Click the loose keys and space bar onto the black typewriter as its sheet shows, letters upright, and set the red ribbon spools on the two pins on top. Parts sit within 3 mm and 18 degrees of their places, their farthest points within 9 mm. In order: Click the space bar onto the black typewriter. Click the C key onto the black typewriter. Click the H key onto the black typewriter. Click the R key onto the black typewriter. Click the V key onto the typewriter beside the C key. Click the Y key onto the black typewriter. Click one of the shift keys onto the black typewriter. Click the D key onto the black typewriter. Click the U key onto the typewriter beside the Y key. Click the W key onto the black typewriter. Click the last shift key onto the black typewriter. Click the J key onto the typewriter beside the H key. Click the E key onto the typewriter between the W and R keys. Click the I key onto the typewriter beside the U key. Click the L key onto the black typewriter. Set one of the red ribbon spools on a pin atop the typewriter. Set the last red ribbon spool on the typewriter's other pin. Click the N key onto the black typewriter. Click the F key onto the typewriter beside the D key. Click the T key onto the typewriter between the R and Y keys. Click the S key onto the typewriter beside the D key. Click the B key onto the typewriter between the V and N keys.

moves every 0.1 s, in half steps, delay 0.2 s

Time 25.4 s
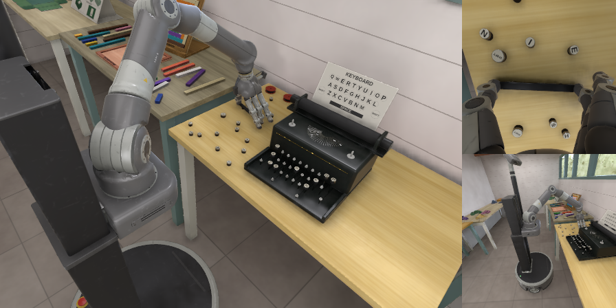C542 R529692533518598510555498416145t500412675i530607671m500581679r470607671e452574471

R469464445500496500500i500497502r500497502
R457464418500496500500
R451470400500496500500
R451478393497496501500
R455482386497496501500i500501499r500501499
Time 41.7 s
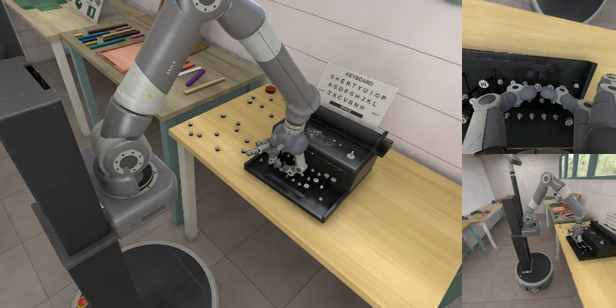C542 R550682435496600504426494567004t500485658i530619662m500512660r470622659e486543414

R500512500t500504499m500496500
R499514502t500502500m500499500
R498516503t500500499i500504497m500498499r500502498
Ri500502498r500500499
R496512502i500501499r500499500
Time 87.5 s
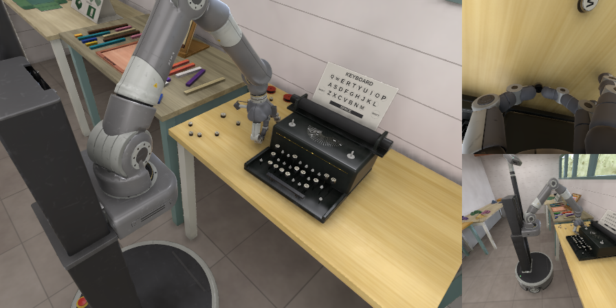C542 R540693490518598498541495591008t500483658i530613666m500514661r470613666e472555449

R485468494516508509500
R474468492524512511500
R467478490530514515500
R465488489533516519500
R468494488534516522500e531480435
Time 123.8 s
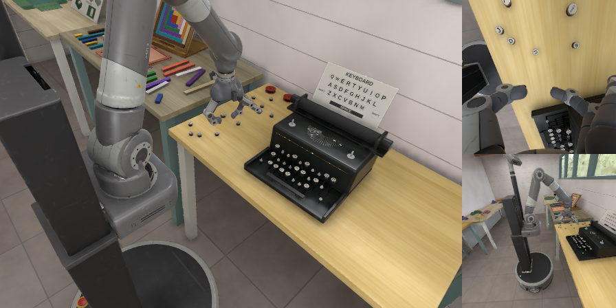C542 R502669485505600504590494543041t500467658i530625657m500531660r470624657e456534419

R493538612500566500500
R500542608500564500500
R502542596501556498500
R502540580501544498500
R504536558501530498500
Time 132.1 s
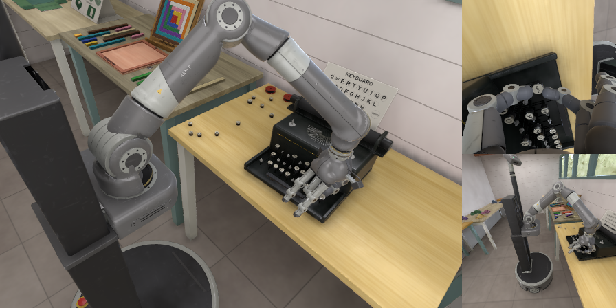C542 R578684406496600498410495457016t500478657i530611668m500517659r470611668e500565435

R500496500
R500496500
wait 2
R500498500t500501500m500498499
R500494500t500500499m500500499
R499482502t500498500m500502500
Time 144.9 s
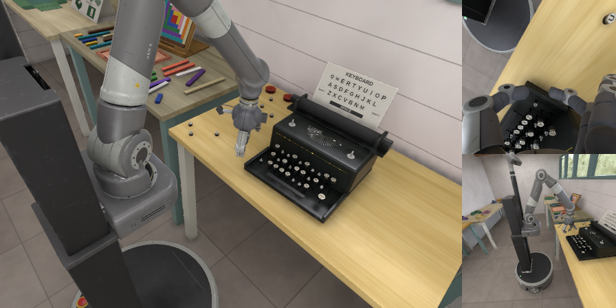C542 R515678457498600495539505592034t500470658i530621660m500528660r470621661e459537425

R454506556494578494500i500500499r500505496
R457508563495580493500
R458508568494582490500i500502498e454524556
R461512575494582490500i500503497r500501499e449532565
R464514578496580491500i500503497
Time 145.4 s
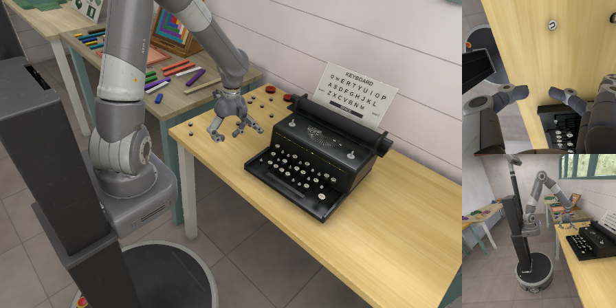C542 R504680471499600490589505546034t500470658i530620661m500528660r470624657e451539434

R470518575496572491500i500503497
R476520565497562489500i500503497
R483524550498546492500i500503497
R488524532500530496500
R496520519501518498500i500503497
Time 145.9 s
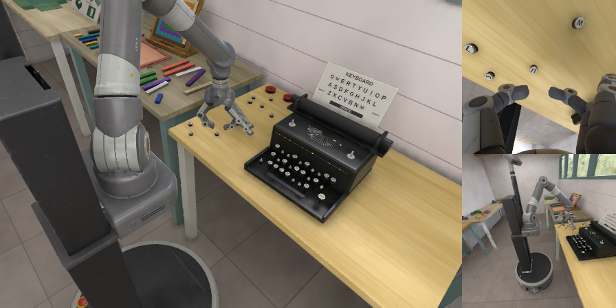C542 R495684491501599485598496480034t500470658i530619662m500528660r470625657e438550452

R499514509i500507494
Ri500507494
Ri500508493
Ri500503497
hold
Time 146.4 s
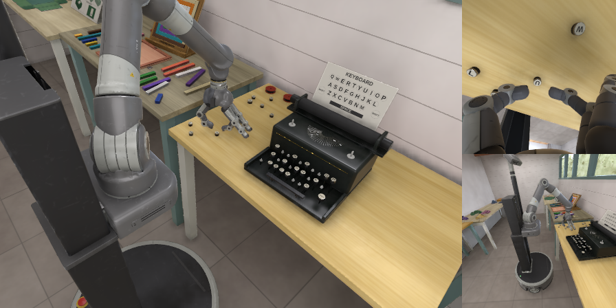C542 R495688494501599485595495469034t500470658i530624658m500528660r470625657e436555457

hold
R498508499t500505500m500495500
R498516499
R501522498m500495500
R501522498500498500500t500503500m500495500
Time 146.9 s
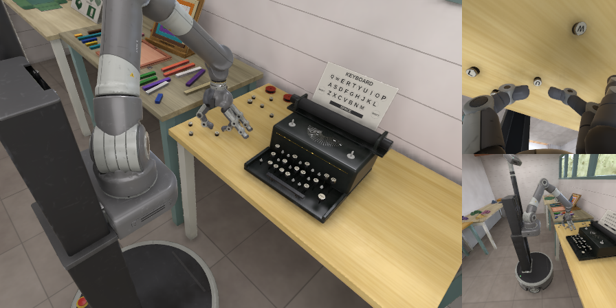C542 R494690494501599485595495469028t500473658i530625657m500524660r470625657e437556458

R500518500t500503500m500495500
R500512500t500503500m500495500
Rt500504500m500495500
Rt500504500m500495500
Rt500504500m500495500
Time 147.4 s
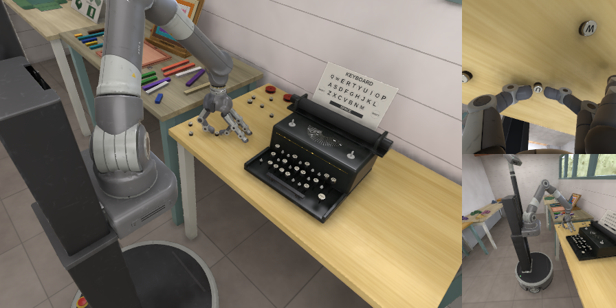C542 R494694494501599485595495470017t500477658i530625657m500517660r470625657e437558460

Rt500504500m500495500
Rt500504500m500495500
Rt500501499i500499501m500498499r500499501
Rt500501498i500494505m500497498r500496504
Ri500493506m500497497r500494505
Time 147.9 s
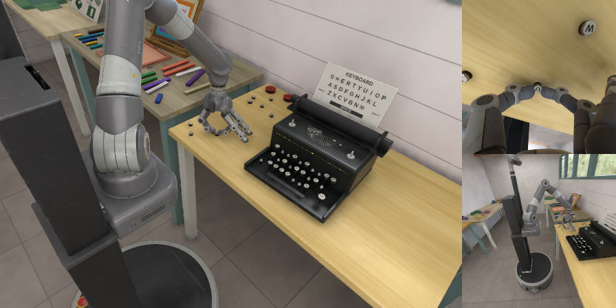C542 R494694494501599485595495470010t500480659i530625657m500513661r470625657e437558460

R500500500t500503498i500492506m500496498r500494505
R501488494500496500500t500503499i500492506
R503474483500490500500
R505464455503478502500i500495503r500502499
R511460425504462505500
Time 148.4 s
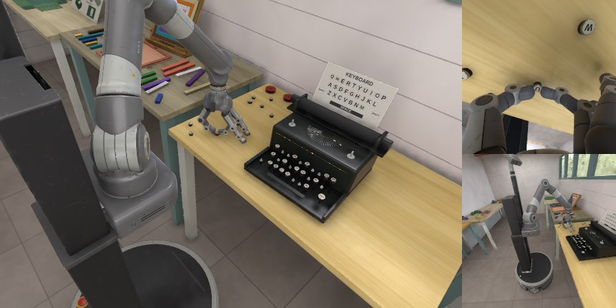C542 R495691492501599485596495473009t500480658i530614665m500513660r470615665e437555458

R517462403505446507500
R521466392505436507500
R526470388505430507500i500500501r500498501
R531474391503428506500
R537480399504428505500t500502499r500497502
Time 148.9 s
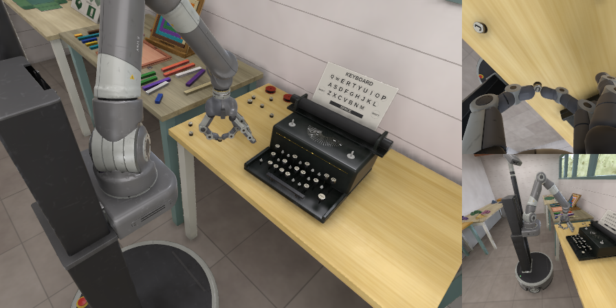C542 R500682466502600492597501526009t500480658i530611667m500513660r470616664e446538433

R540482410505430503500r500496503
R545484422503432502500
R549486436503434502500
R553486445504436500500
R559486451503438499500
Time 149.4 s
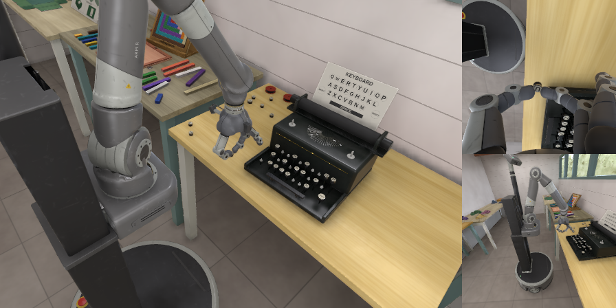C542 R511677443502600499560500580009t500480658i530611668m500513660r470611668e454532414

R560488456503438499500
R565490464504438498500
R573490470505438496500e532508505
R579490476503438495500
R588488484503436495500
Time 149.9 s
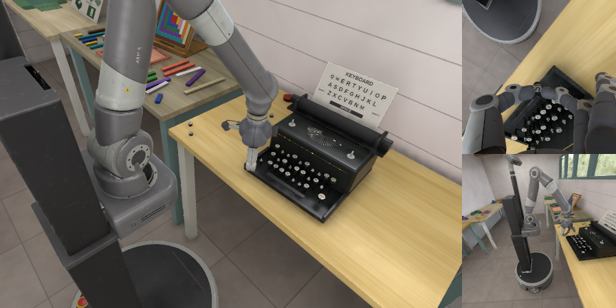C542 R529673432502600505504495600009t500480658i530611668m500513660r470611668e462533410

R596486486505434496500
R606488492506432494500
R611490500505432491500
R605494503505438491500
R590498504505446491500
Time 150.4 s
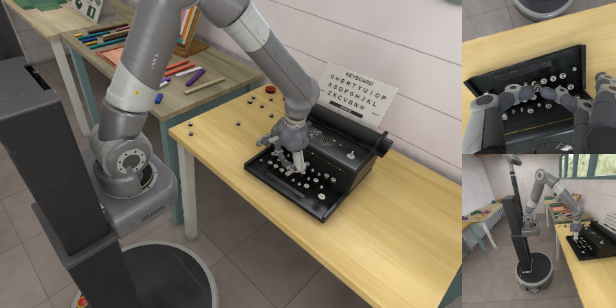C542 R553670429502599510449493585009t500480658i530611668m500513660r470611668e475537411

R571504504503460490500
R552510507502472492500
R529512505502482497500
R513510501
R504506500
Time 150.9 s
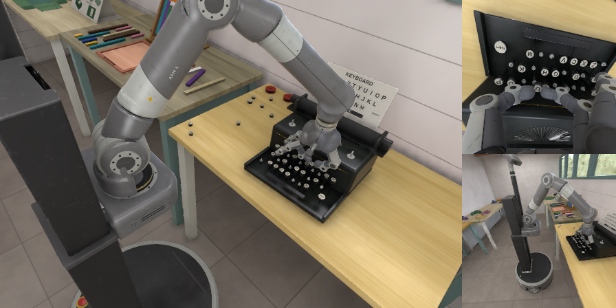C542 R574672430503599514418494557009t500480658i530611668m500513660r470611668e492546410

R500502500501500498500
hold
hold
hold
R501502503500498500500
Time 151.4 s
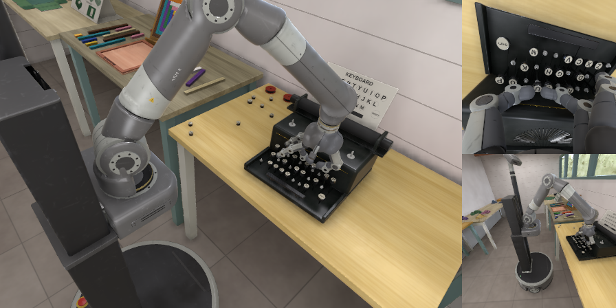C542 R575672430503599515417494556009t500480658i530611668m500513660r470611668e493547410

R504506505498496499500
R504508505498496499500
R502508504500496500500
R501510503
R500510500e506502490
hold
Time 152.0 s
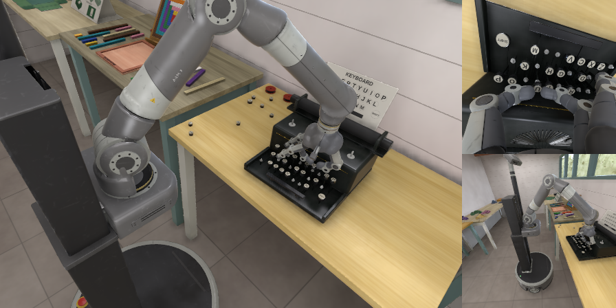C542 R576674431503599514416495553009t500480658i530611668m500513660r470611668e494548411

hold
hold
hold
R500502500
Rt500501500m500499500
R500498500t500499500m500501500
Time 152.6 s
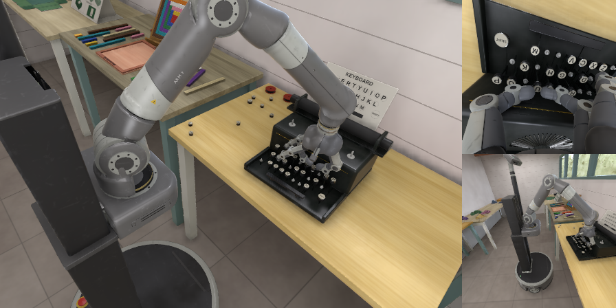C542 R575675431503599514416495553009t500480658i530611668m500513660r470611668e495548410

R500494500t500497500m500502500
Rm500503500
hold
hold
Rt500499500
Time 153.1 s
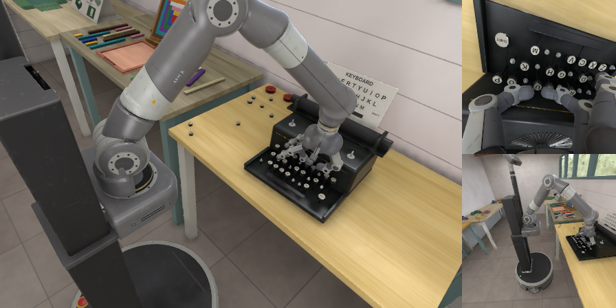C542 R575675431503599514416495553013t500479658i530611668m500514660r470611668e495548409

Rt500506500i500514489m500495500r500514489
R500500500505498496500
R500498500508498493500t500506500m500495500e495490472
R500498500511498493500t500505500m500494500
R502498501511498493500t500504500
R499500502511498493500t500504500e498492464
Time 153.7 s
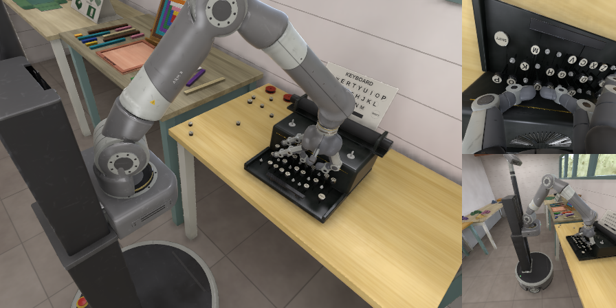C542 R576675432506598518415496552004t500483658i530624658m500511660r470624658e494546405

R500498500512496491500t500505500
R501498498512496491500t500505499
R501500503511498493500t500501499m500497499e498496467
R499506502t500501499i500498502m500497498r500498502
R501510498503500499500i500497503r500497503e508504482
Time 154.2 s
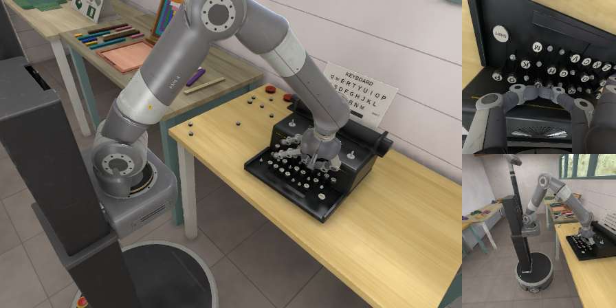C542 R576674432513595529413497549000t500488659i530624657m500508661r470624657e493545396

R500512500t500501499i500496503m500497498r500496503e509506484
R498516499e509506489
Ri500498502r500498502e508506493
R498510499i500496503r500496503
R498502499
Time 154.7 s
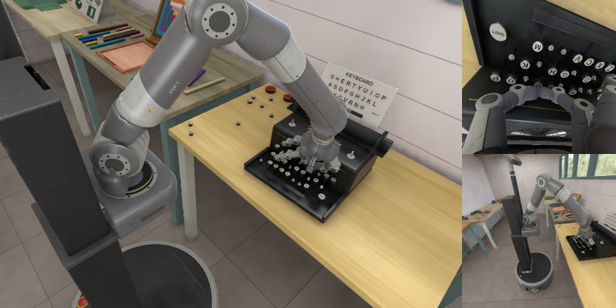C542 R576676432515594531413497549000t500488657i530620661m500507660r470620661e495545393

R498496499i500498502r500498502
R498494499i500499501r500499501e498498492
hold
Ri500501499r500501499
hold
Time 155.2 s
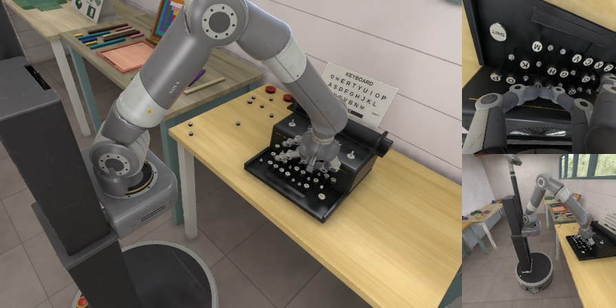C542 R576675432514594531413497549000t500487658i530618663m500507660r470618663e494545392

R499498502
R492488502500504500500t500497500i500505496m500503500r500505496e490494494
R482476503501510503500t500488502i500509492m500513500r500509493e476484493
R455468506499522509500t500484502m500519500r500509492e454472508
R425468514498538515500t500485501i500508493m500517500r500506495e433462524
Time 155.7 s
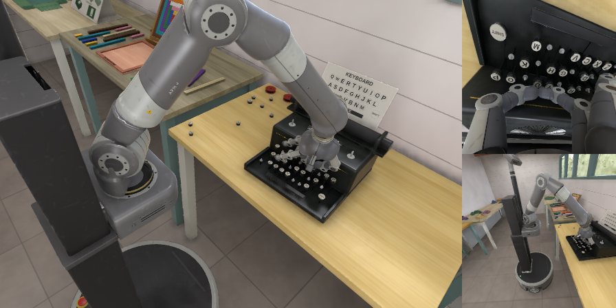C542 R575673433514594531414496551000t500486658i530617664m500509660r470617664e491543391

R399474523497552517500i500503497r500503497
R390482526496560519500t500495499i500505496
R396490528496562519500t500498499i500502498
R406492531496560519500
R417494535497558517500
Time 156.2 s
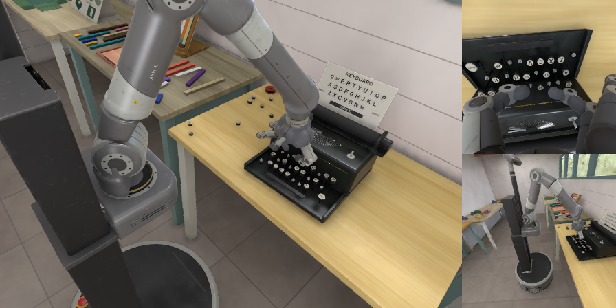C542 R551666437513596523446487583034t500470658i530623658m500528660r470624657e470533398

R428496537496556514500
R434498538496556514500
R441500542497554512500
R448500546497554510500
R453502549495554509500
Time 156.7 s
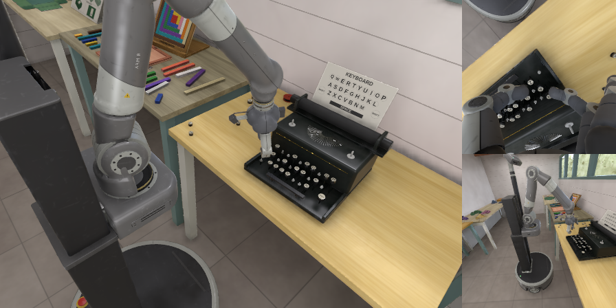C542 R531665446511598515494486599035t500469658i530624657m500528660r470625657e460531401

R459504555495556509500
R465508561496556507500
R468510567496558507500
R475514576497562505500
R481520584495564504500
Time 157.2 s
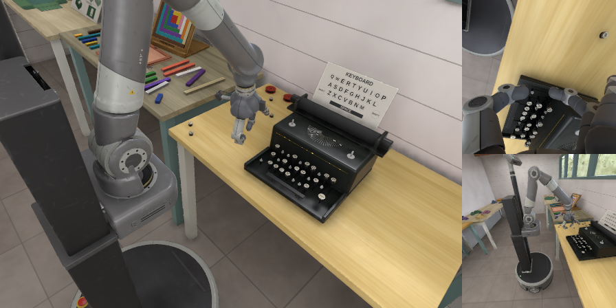C542 R518666462508600504551492586035t500469658i530624657m500528660r470625657e459532410

R485526593494566503500
R492532606493568500500
R499538610494568499500
R505544611495564497500
R508546602496556495500
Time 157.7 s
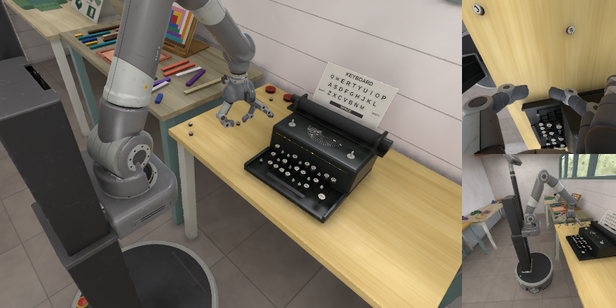C542 R514673488505600493592498538035t500469658i530624657m500528660r470625657e466543434

R509544588496548495500
R508540567498536496500
R509534544499524497500
R507524525501512498500
R503516511501504498500
